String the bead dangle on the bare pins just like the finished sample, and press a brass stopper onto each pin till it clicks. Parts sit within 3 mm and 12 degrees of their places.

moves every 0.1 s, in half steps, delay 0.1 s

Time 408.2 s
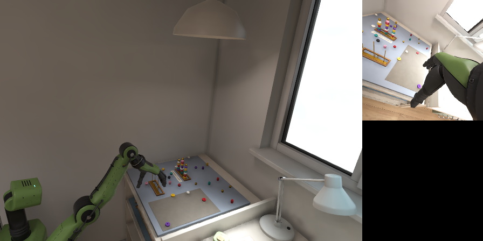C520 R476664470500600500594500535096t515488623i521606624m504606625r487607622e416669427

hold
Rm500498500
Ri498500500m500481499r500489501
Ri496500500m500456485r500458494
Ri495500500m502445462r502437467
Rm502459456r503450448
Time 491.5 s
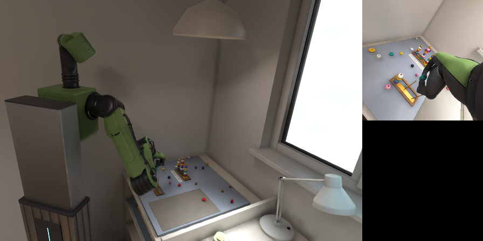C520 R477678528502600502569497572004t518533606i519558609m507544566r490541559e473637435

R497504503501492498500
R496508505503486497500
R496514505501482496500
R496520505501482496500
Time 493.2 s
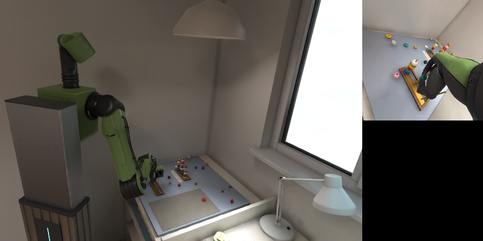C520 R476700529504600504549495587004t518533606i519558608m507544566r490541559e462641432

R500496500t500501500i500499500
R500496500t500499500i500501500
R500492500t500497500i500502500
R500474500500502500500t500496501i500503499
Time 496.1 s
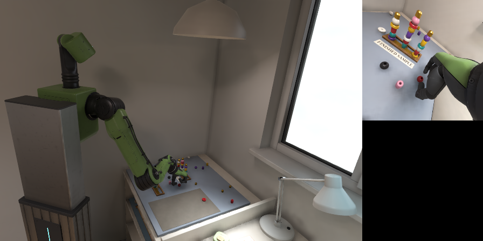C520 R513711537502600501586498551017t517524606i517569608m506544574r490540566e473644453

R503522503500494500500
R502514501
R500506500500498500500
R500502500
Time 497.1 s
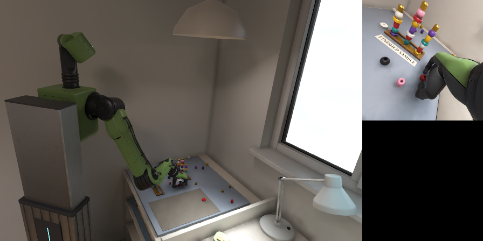C520 R513715537502600501584497554016t517525606i517568608m506544574r490540566e472646455

Rt500502500i500495500
Ri500495500
Rt500502500i500495500
Rt500503500i501495500
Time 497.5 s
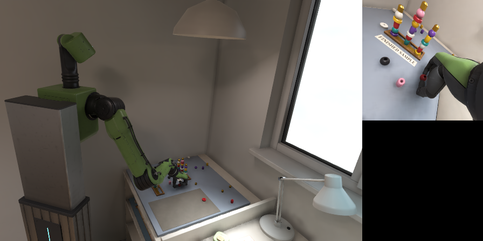C520 R513715537502600501584497554008t517530607i518562608m506543574r490540566e472645455

Rt500499499i500499499
Rt501501499i501497498m500500499r500500499
Rt501502499m501500497r500500497
R500490500500504500500t500503499
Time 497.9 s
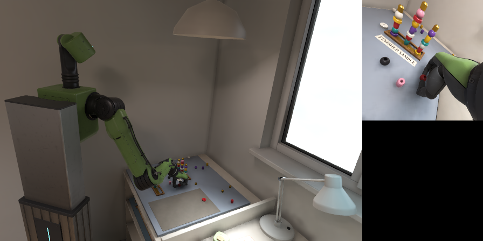C520 R513715537502600501584497554008t517529606i518560608m506543574r490540566e472645455

R500470500502510501500t500503499i500497499m500500497r500500497
R484448500501506498500m500500497r500500497
R457430497500494497500i500496499m500500497
R433422494500484497500m500500497r500501498
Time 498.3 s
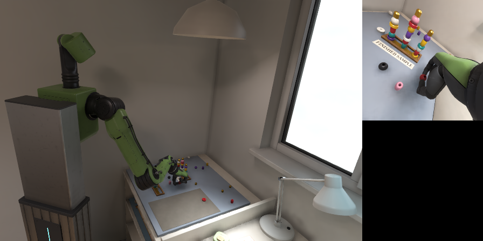C520 R513710537502600502586497551006t518532606i518561608m506543570r490541562e474644453

R421420490500480497500
R418422484500478497500
R418424481500478497500
R416428477500480500500
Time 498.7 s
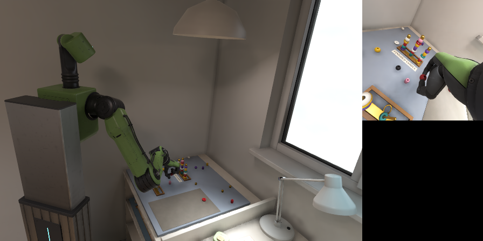C520 R498693535505600502579495561005t518532606i518561608m506543567r490541560e475639444

R416432474499482502500
R425448474497486503500
R443472477499490504500
R465494485499496504500
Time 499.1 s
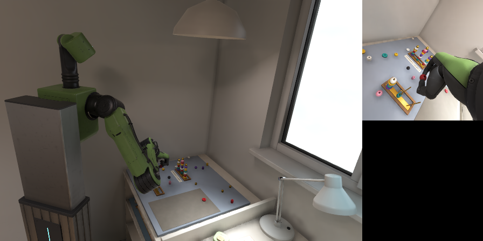C520 R482679530505600503570495571005t518532606i518561608m506543567r490541560e475636437

R483506493499498504500
hold
R497506500
hold
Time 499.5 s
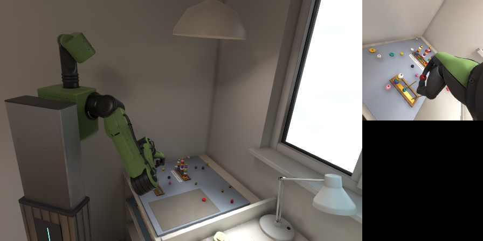C520 R477678528502600502569497573005t518532606i518561608m506543567r490541560e473636435

hold
hold
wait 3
R499504502501494498500
R496510502501488498500
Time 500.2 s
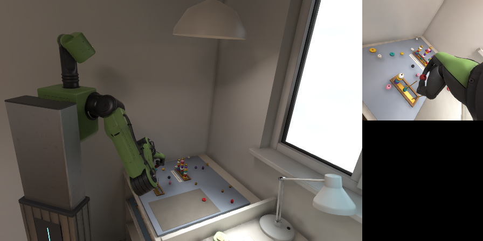C520 R477679528502600502568497573005t518532606i518561609m506543567r490541560e472637435

R496518502501486498500
R496522502501488498500
R497524503501490498500
R499524502500492500500
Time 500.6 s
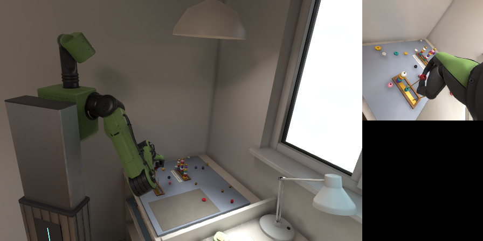C520 R476683528503600503561496579005t518532606i518561608m506543567r490541560e471636434

R500532500500492500500
R500542500500490500500
R500552500502490501500
R500554500502492501500
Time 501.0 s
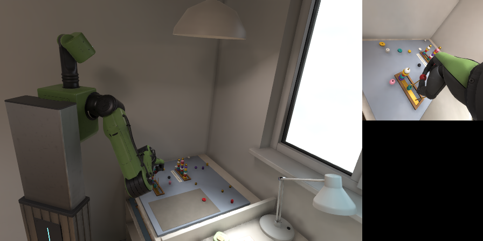C520 R476690529503600504556495583005t518532606i518561609m506543567r490541560e468637432

R500548500500492500500
R499540502500494500500
R499524502
hold
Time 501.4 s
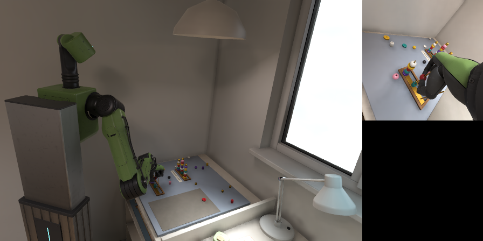C520 R476700529502600504552495585005t518532606i518561609m506543567r490541560e463640432

Rt499501499i501495497m500501500r500500499
hold
Ri501496498
Rt500501500i500499500m500499500
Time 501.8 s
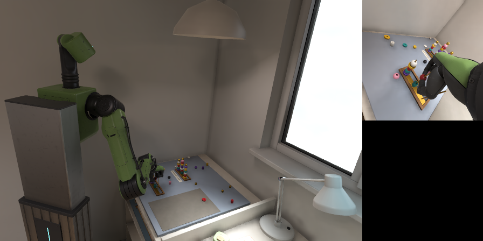C520 R476700529502600504552495585006t517532606i518560608m506544567r490541559e462641432

Rt501499500i500501501r500500501
R500496500t501498500i500502500
R500492500t500496501i499503500
R500476500500502500500t499495500i499504500
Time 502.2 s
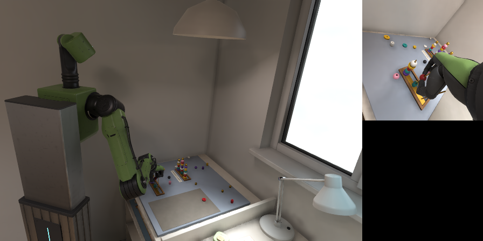C520 R476699529502600504552495585008t518530607i518562609m506543567r490541560e462641432

R500458500500506500500t499492500i499509499m500500503r500499503
R500438500500510500500t499494500m500500505r500499504
R503428500498514499500t500497499m500500506r500499504
R517432502495516493500r500500503
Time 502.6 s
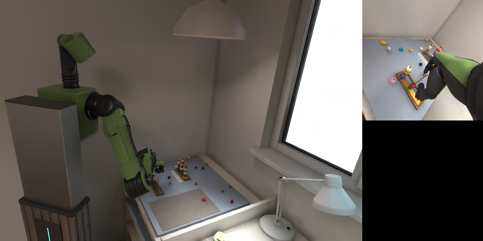C520 R476690529503600504556495582020t517522607i517571608m506543570r490540563e467638432

R537444503491516489500m500501503
R561470503486518485500
R581494505482522484500m500500501r500500501
R591506503481526486500
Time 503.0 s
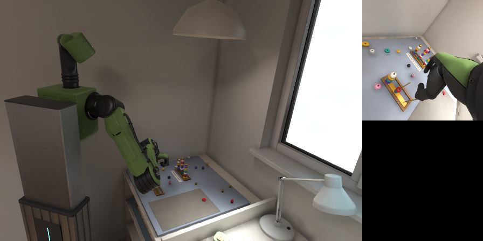C520 R486680529511599496566496575021t517522606i517572608m506544574r490541565e476635437

R591504500481528486500
R588500497481528488500
R585496495481530488500
R580492493482530490500
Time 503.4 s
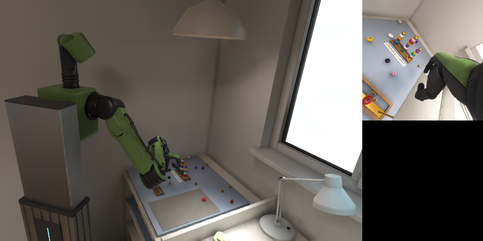C520 R504682528517596479580499560021t517522606i517572608m506543574r490540566e481637447

R577490491484530491500
R576486487483532493500
R571484485484532494500
R564482485486530495500
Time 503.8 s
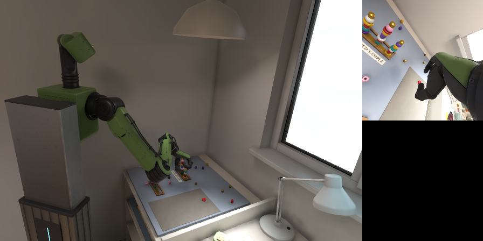C520 R520679525516592464591501541021t517522606i517572608m506543574r490540566e485637457

R557480484487528497500
R543482484490522496500
R529486488493516499500
R514492493496508499500
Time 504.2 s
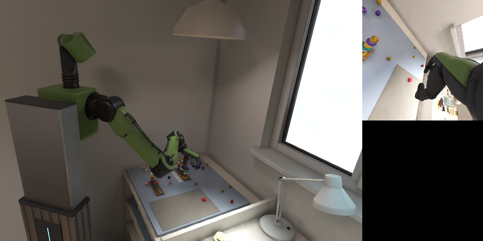C520 R530676522510588454597501523021t517522606i517572608m506543574r490540566e488635465

hold
hold
hold
B500500504
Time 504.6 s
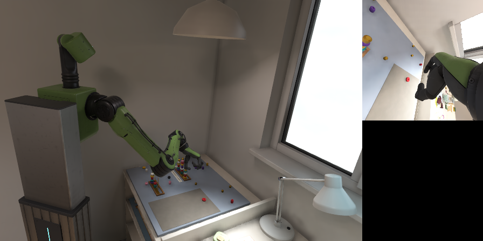C520 R531675522509587452598501521021t517522606i517572608m506543574r490540566e489635466

B500500516
B500500532
R497498503500500500500 B500500549
B500500561
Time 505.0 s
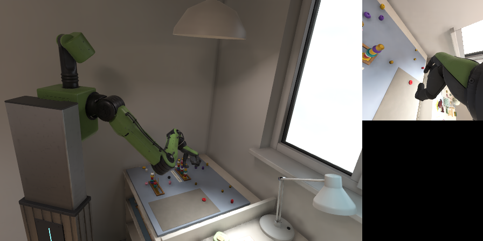C520 R528675530512588453596501527021t517522606i517572608m506543574r490540566e489635471

B500500569
R499500501 B500500572
B500500571
B500500566
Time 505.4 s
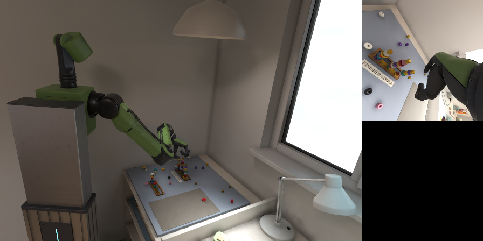C520 R512675558521588457589501545021t517522606i517572608m506543574r490540566e487635491

B500500556
B500500542
R502500499 B500500525
B500500510
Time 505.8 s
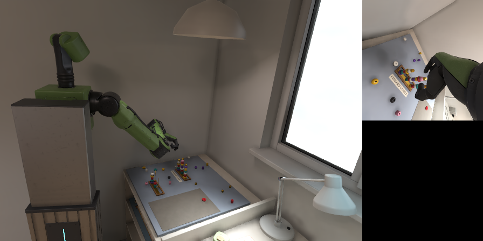C520 R497675576527588460581501558021t517522606i517572608m506543574r490540566e482635507

R503500496
R501500497
hold
R498500501
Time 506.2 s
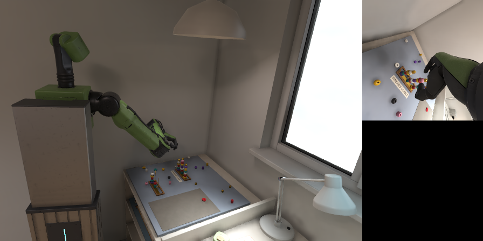C520 R497675577528587460581501559021t517522606i517572608m506543574r490540566e481635509

hold
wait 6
R501500502
R510502513502500499500
R521504526504500500500
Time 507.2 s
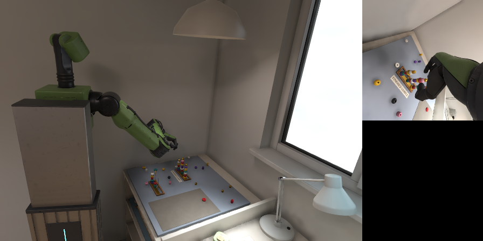C520 R497675577528588460581501559021t517522606i517572608m506543574r490540566e481635509

R532508540509498500500
R540510548509498500500
R535508543509498500500
R525506530507498501500
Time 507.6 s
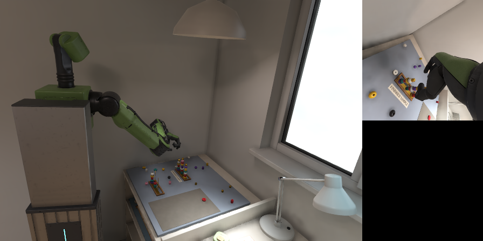C520 R503677584527589465580499559021t517522606i517572608m506543574r490540566e481634513

R511502515
hold
hold
hold
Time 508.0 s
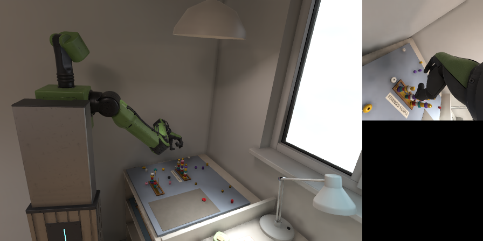C520 R507678589527591467580498560021t517522606i517572608m506543574r490540566e480633515

hold
R500508500e502508499
R500520500e500520500
R500536500e500534500
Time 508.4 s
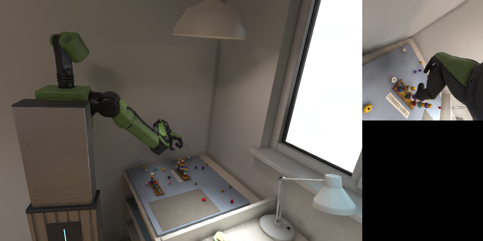C520 R507679588527591468580497560021t517522606i517572608m506543574r490540566e480634515

R500548500e499544498
R500556500e497550499
R498552501e497548499
R498548501e500546500
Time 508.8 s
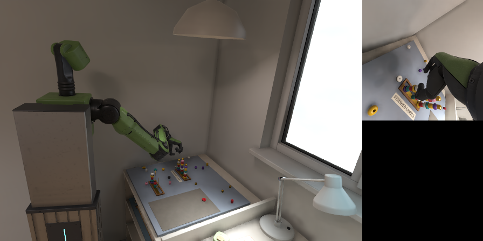C520 R507689588527591468580498560021t517522606i517572608m506543574r490540566e480642515

R498546501e500546500
R500546500e500546500
R500546500e500546500
R498546501e500546500
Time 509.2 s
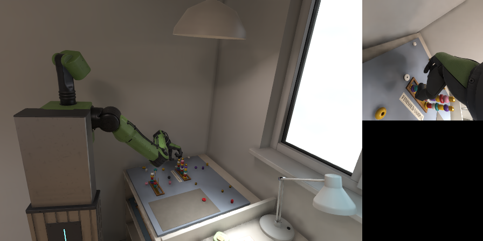C520 R507699588527591468580498560021t517522606i517572608m506543574r490540566e480652515

R498544501e500546500
R498536501e503544501
R500520500e503528501
R500506500
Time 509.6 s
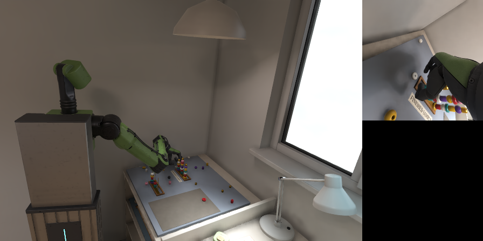C520 R507708588527591468580497560021t517522606i517572608m506543574r490540566e480662515

hold
hold
hold
hold
hold
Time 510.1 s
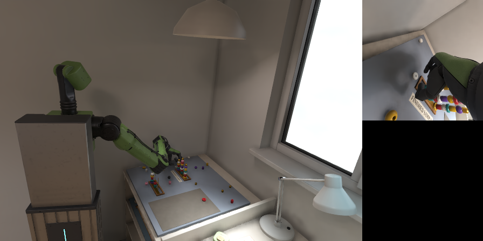C520 R507708589527591468580497560021t517522606i517572608m506543574r490540566e480663515

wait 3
R504506505500496500500
R506514508500490500500
R507522510500486500500
R506528508500484500500
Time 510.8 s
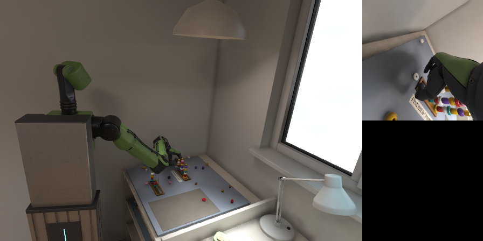C520 R507709589528590468578497563021t517522606i517572608m506543574r490540566e480663515

R505528506500484500500
R501524502502486499500
R500516500502490499500
R500508500
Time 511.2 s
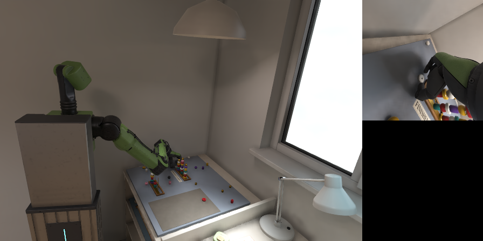C520 R509714591532591472571497571021t517522606i517572608m506543574r490540566e480664513

R500502500500498500500
hold
Rt500500501
R500500500
Rt500504501i500496500
Rt500505500i500495500
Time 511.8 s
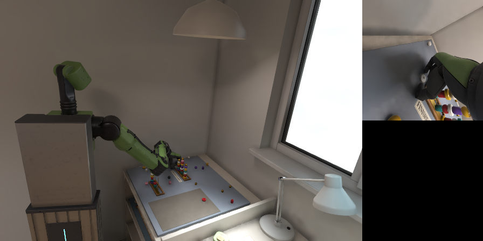C520 R509715591532591473569497573020t517522606i517572608m506543574r490540566e480664512

Ri501495500
Rt501503500i501495500
Ri501495500
Rt501502500i500495500
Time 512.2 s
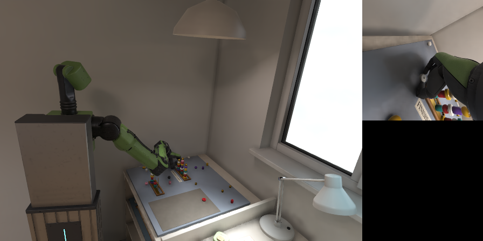C520 R508715591532591473569497572014t517526606i518566608m506543574r490540566e480664512

Rt501503500i500495500
Rt501504500i501495500
Rt500501499i500498499m500500499r500500499
Rt500502498i500498498m500500497r500500497
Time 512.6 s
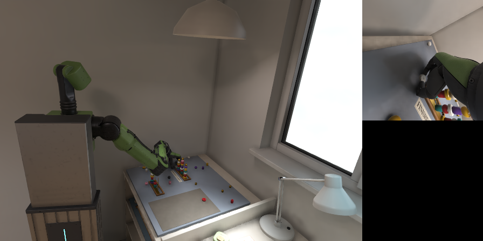C520 R508715591532591473569497572010t517528607i518562608m506543574r490540566e480664512

hold
R500492500500506500500t501503499i501497499m500500497r500500497
R500480500500512500500m500500497r500500497
R500472500500514500500t500502500r500501498
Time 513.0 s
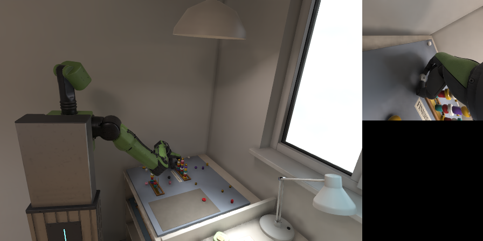C520 R509715591532591472570497572009t517529606i518562607m506543571r490541563e480664512

R500472500500514500500i500496499
R500482500500510500500
R500492500
hold
